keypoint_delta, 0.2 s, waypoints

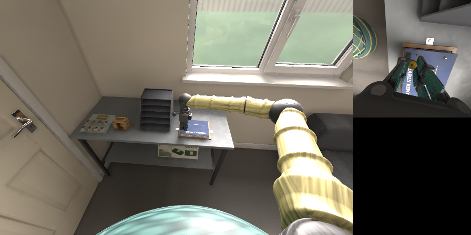R 52 720 673, 0 100 0, 28 0 96, 17. Base. Head -11 43. Camera 808, 0 68 73, 100 0 0

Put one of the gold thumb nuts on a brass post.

R495502504505501516496501486 B500500500
